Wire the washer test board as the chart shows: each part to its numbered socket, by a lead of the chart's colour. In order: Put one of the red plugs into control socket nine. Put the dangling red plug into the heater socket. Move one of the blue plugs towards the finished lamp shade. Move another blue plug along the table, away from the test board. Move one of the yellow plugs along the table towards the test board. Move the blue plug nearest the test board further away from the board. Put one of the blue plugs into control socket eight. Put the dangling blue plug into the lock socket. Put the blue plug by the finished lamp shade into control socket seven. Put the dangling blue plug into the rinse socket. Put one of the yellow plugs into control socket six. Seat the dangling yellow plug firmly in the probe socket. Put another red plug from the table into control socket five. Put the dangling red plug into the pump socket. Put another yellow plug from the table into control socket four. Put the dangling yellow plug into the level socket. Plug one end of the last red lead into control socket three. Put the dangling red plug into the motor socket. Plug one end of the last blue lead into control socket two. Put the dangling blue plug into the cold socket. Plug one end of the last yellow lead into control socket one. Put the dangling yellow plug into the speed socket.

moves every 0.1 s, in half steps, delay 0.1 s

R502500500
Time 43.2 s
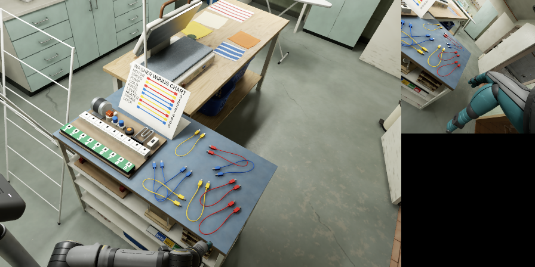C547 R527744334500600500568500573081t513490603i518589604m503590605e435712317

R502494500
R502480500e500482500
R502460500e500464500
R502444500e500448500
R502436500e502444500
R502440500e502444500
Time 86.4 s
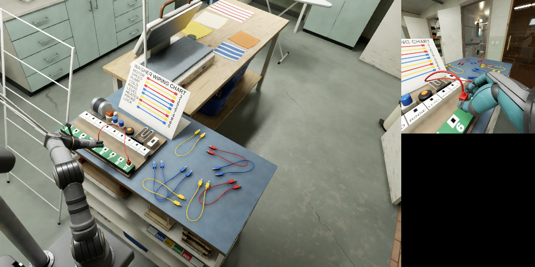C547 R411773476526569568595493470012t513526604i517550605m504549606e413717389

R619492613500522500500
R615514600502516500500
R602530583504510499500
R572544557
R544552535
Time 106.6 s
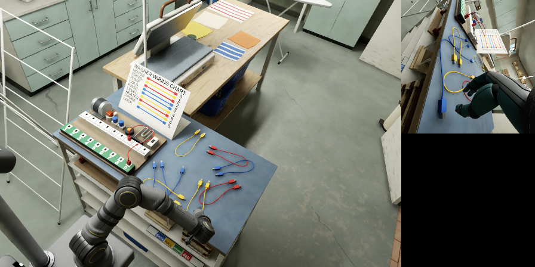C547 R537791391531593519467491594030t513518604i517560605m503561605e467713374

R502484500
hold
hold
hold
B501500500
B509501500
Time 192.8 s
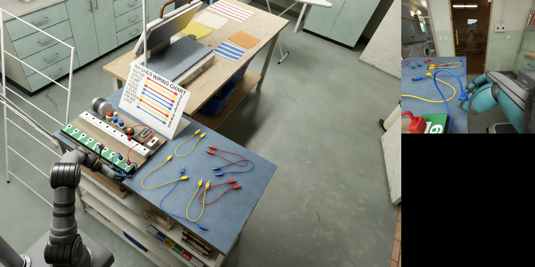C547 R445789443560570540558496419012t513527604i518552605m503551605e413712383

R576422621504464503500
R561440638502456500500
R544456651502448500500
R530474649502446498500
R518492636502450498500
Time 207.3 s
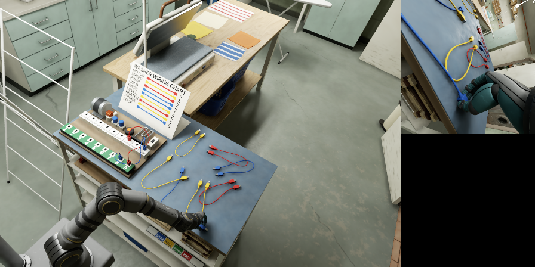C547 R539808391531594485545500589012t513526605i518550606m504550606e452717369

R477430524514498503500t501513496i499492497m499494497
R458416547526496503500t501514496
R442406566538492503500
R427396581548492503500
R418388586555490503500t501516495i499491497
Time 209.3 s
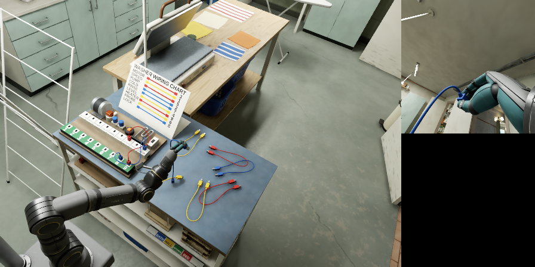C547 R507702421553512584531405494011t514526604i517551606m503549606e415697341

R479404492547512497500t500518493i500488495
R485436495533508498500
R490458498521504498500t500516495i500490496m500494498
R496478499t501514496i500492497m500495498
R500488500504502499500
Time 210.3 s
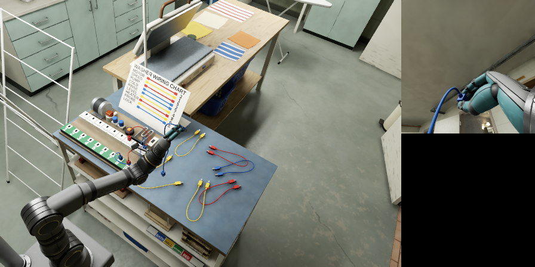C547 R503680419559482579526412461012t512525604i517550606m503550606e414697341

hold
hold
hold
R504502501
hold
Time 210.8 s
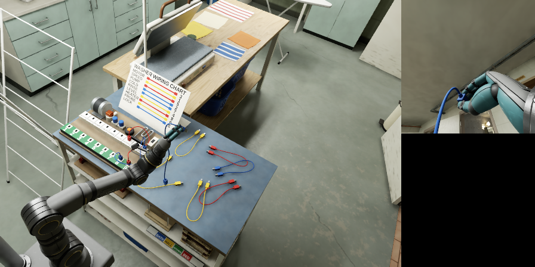C547 R503680419559482579526412461012t512525604i517550606m503550606e414697341

hold
hold
hold
hold
hold
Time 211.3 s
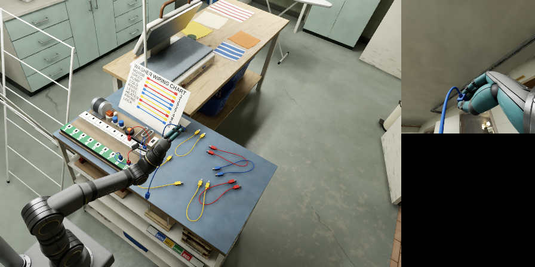C547 R503680419559482579526412461012t512525604i517550606m503550606e414697341

hold
hold
hold
Rt503514496i500492497
hold
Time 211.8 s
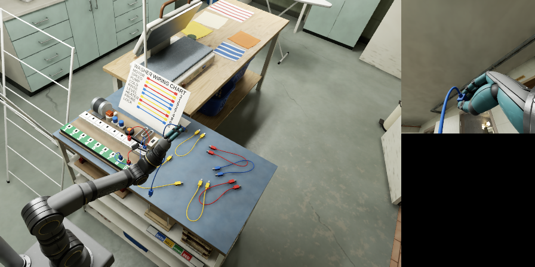C547 R503680419559482579526412461012t512525604i517550606m503550606e414697341

hold
hold
hold
hold
hold
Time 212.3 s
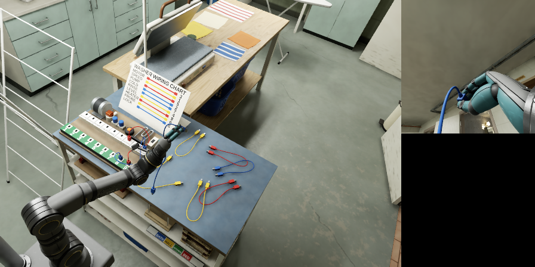C547 R503680419559482579526412461012t513525605i517550605m503550606e414697341

hold
hold
hold
hold
hold
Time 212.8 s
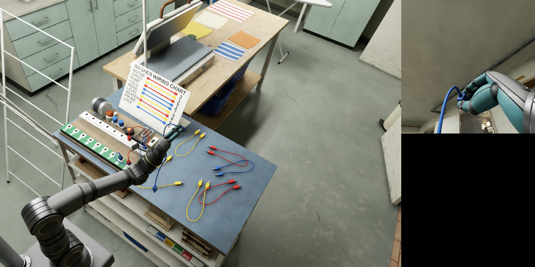C547 R503680419559482579526412461012t513525605i517550605m503550606e414697341

hold
hold
hold
hold
hold
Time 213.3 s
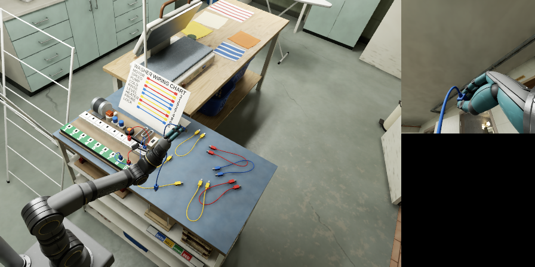C547 R503680419559482579526412461012t513525605i517550605m503550606e414697341

hold
hold
hold
Rt501514496
hold
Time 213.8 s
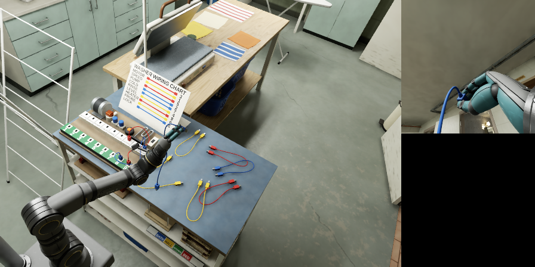C547 R503680419559482579526412461012t513525605i517550605m503550606e414697341

hold
hold
hold
hold
hold
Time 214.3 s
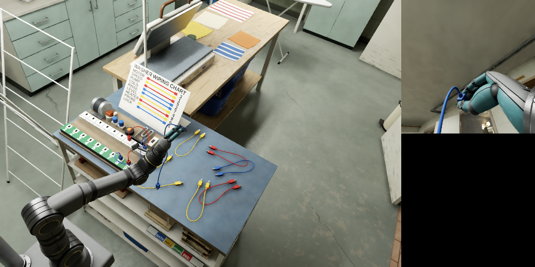C547 R503680419559482579526412461012t513525605i517550605m503550606e414697341

hold
hold
hold
hold
hold
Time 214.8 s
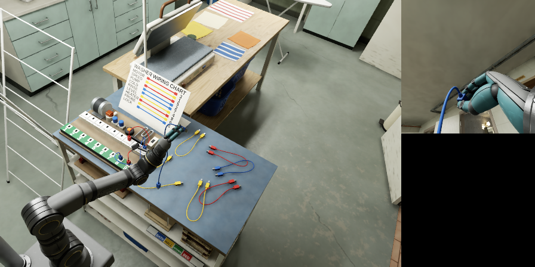C547 R503680419559482579526412461012t513525605i517550605m503550606e414697341

hold
hold
hold
hold
hold
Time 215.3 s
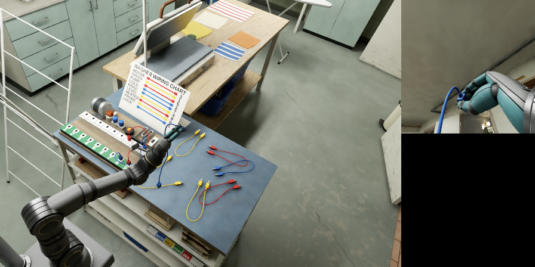C547 R503680419559482579526412461012t513525605i517550605m503550606e414697341

hold
hold
hold
hold
hold
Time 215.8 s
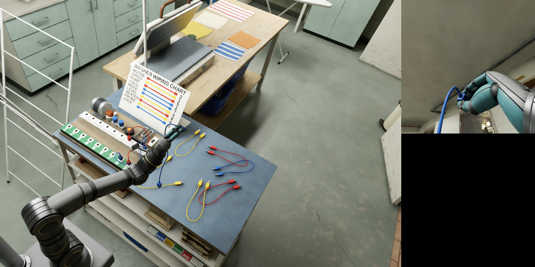C547 R503680419559482579526412461012t513525605i517550605m503550606e414697341

hold
hold
hold
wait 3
Rt500515496 B505504500
B515513500
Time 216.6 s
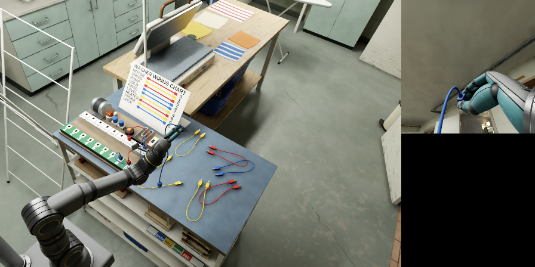C547 R503680419559482579526412461012t513525605i517550605m503550606e414697341

B527523500
B533528500
R498500508 B531526501
B521518501
hold
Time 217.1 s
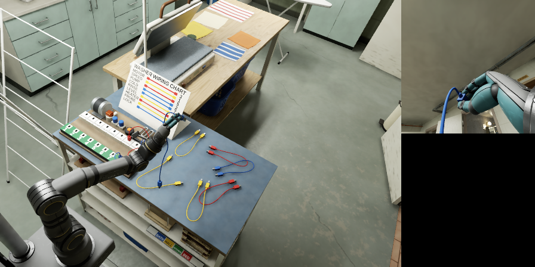C547 R501681436559483579526412461012t512525605i517550605m503550606e412697356

hold
hold
hold
Rt502515495i500493498m501494497
hold
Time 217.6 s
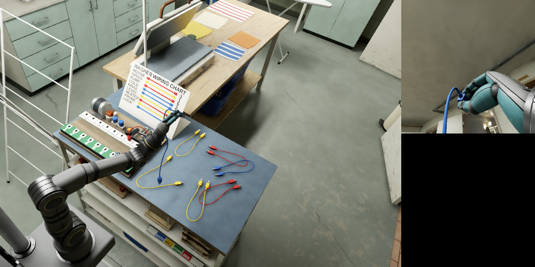C547 R500680438559482579526412461012t512525605i517550605m503550606e411697359

hold
hold
hold
hold
hold
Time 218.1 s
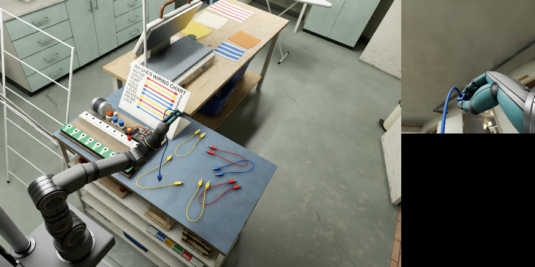C547 R500680438559482579526412461012t513526605i518551606m504550606e411697359

hold
hold
hold
hold
hold
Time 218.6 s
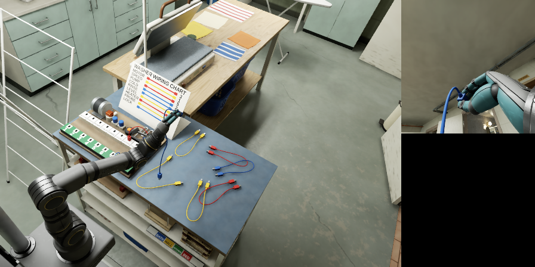C547 R500680438559482579526412461012t513526605i518551606m504550606e411697359

hold
hold
R469514502513502507500t503514495i499492497
R435528501528502514500
R392546501540504524500
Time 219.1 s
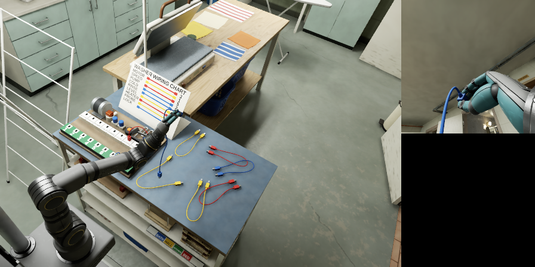C547 R499680438559482578526412460012t513526605i518551606m504550606e411697359

R369554495547508532500t502516495i499491497
R353562490545508539500t502518494i499489496m500493497
R346566484541508543500t502519493i500488496
R345568480533506549500
R346570476526502552500
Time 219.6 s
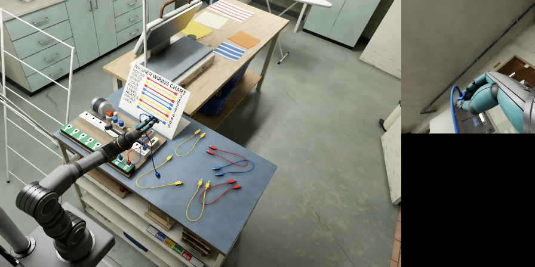C547 R474690437567473569541435435012t514526604i517551605m504550605e405698352

R348572474517498558500
R352578475510494561500
R359588481501488565500
R368598486493484568500
R379608495486482571500
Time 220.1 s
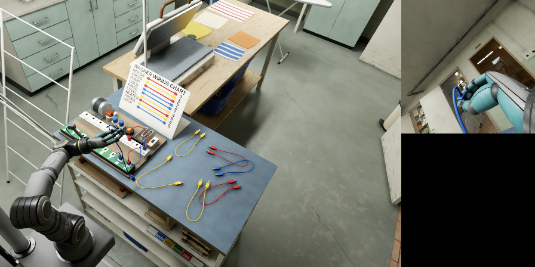C547 R444706432573492568561464430011t514526604i518551606m504550606e404699344

R388614500480482570500
R407620506478484561500
R427624510480486551500
R458628516485490534500
R484630521492494521500
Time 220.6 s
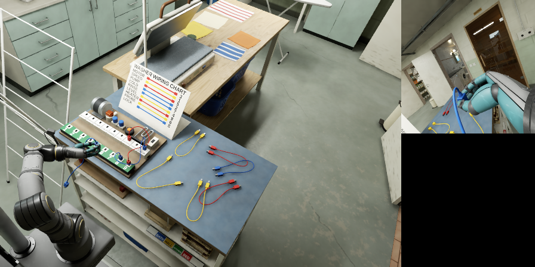C547 R422730432560529574579488440011t514526604i518551606m504550606e407699346

R504630529
R515628536497498506500
R520622543
R523614551
R523604558
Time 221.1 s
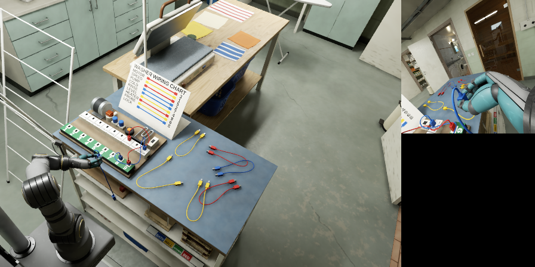C547 R421756438555537575582493443011t514526604i518551606m504550606e405697363

R522594563
R519578571
R514562576
R511546582
R508534585
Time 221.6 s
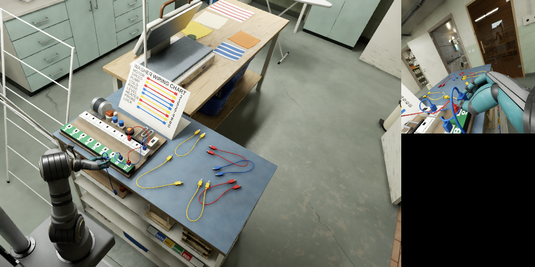C547 R424775451555538574582493443011t514526604i518551606m504550606e406703388

R505528587t501519493
R502524584
R498522575
R491518566
R488514551
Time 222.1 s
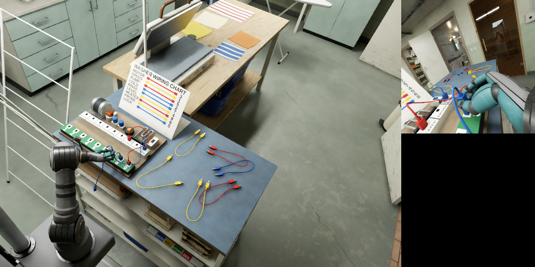C547 R425782468555538574582493443011t514526604i518551606m504550606e406712402

R486512538
R489508522t500513496i499491497m500494498
hold
R499500504
hold
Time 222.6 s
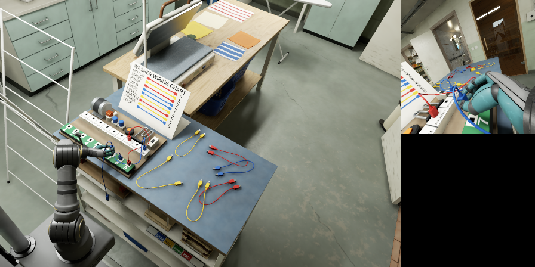C547 R422784475555538575582493443012t513526604i518551606m504550606e405717407

hold
hold
hold
hold
R502498498
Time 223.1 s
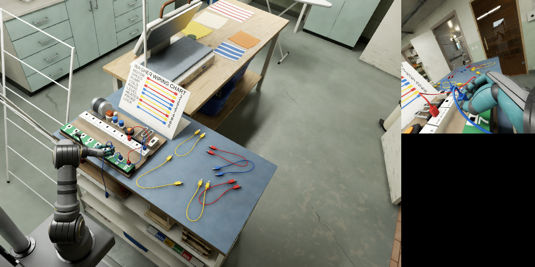C547 R422784476555538575582493443012t513526604i518551606m504550606e405717407

hold
hold
R502498498
hold
hold
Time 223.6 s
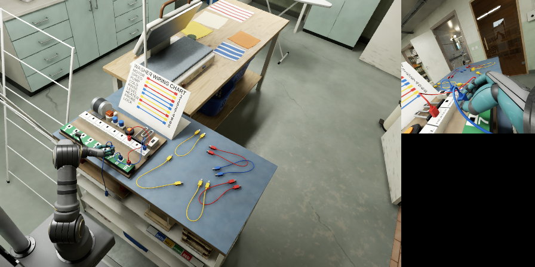C547 R422784475555538575582493443012t513526604i518551606m504550606e405717407

hold
hold
hold
hold
hold
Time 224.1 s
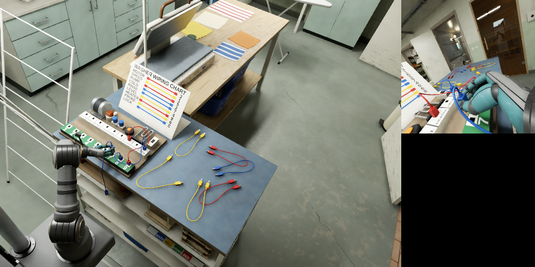C547 R422784475555538575582493443012t513526604i518551606m504550606e405717407

hold
hold
hold
hold
hold
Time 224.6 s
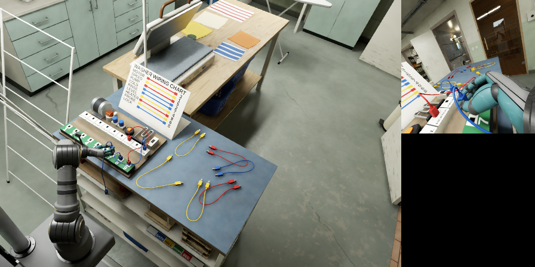C547 R422784475555538575582493443012t513526604i518551606m504550606e405717407

hold
hold
hold
hold
hold
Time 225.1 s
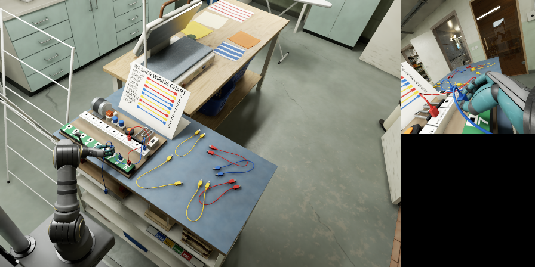C547 R422784475555538575582493443012t513526604i518551606m504550606e405717407

hold
hold
R502500500
R502510500501500496500
R500520500503498494500
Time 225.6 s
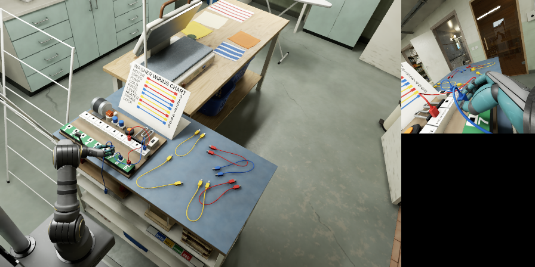C547 R422784475555538575582493443012t513526604i518551606m504550606e405717407

R500528498504498493500
R500530498504498493500
R502528498
R502524500501500496500
R502518500
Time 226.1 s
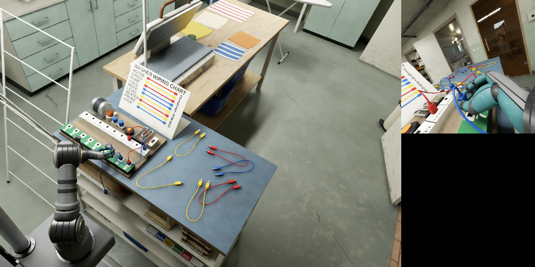C547 R422789475556534576582490444012t513526604i518551606m504550606e404720410

R502512500
R502510498
hold
R502504498
Ri499490496
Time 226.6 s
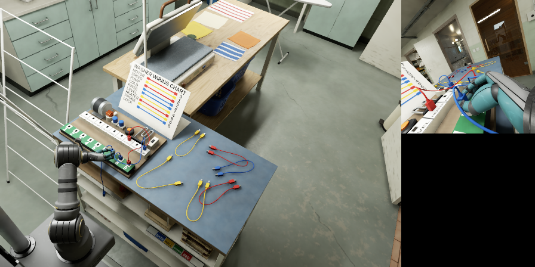C547 R422792475556533576582490444012t513526604i518551606m504550606e403722412

Rt501516495i499489496m500493497
Rt501518494i499488496
Rt501519494m500492497
hold
R504500501i500487495
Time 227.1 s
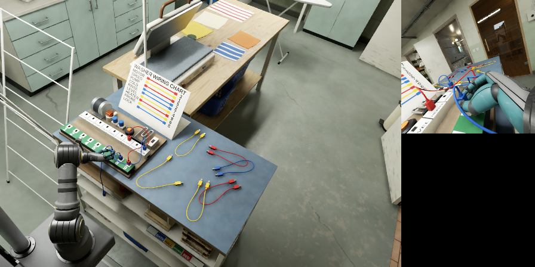C547 R422792475556533576582490444011t514526604i517551606m503550606e403722412

R502496500
R502492500
R502488500t501517495i499488496m501493497
R504488501t500514496i499490497
hold
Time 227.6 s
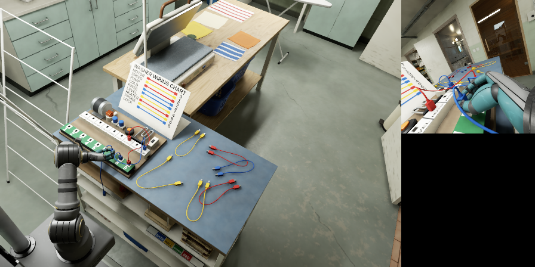C547 R422791475556533576582490444012t513526605i518550606m503550606e403722412

Rt501515495
hold
hold
R502500498500498498500
R502504498501496496500
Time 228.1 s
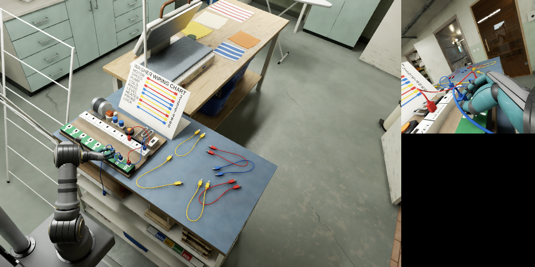C547 R422790475556533576582490444012t513525605i518550606m504550606e404721411

R502506498
R502508498
R502506498500498498500
R502506498
R502508500t501516495i499490496
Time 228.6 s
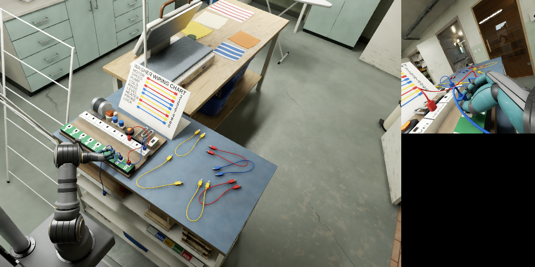C547 R422791475555532577583488446012t513525605i518550606m504549606e403722412

R504508501t501518495i499488496
Rt501519493i499487495m500492496
Rt500520493
hold
hold
